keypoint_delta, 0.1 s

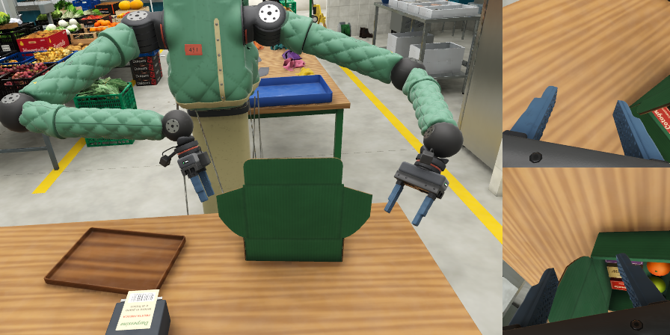R -160 578 912, 33 87 -38, 11 36 93, 66. L 338 574 772, -53 73 -44, -64 -1 77, 64. Base. Camera 778, -3 48 88, 100 6 0

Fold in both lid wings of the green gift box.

R469501472485496489543478478 L477514505496499502502498495 B500500500
